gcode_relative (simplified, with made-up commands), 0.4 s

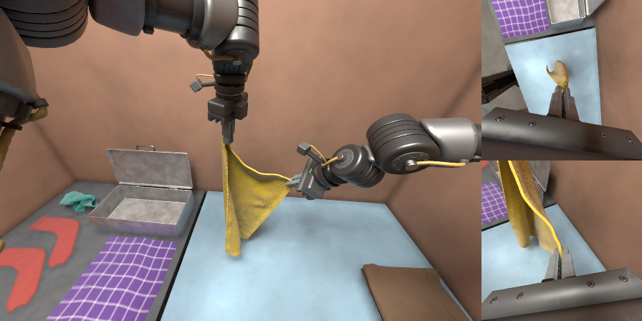R 558 -107 1279, 53 44 -73, 84 -39 38, 3. L 569 87 1414, 9 7 -99, 91 -41 5, 3. Base. Head 6 34. Camera 138 9 1641, 82 8 -57, 10 -100 0

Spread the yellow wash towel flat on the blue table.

T1 G91 G1 X7.1 Y-14.8 Z28.2 A-8.2 B1.7 C2.2 S0.0
T2 G91 G1 X4.4 Y1.6 Z-0.7 A1.6 B-2.9 C-10.8 S5.8
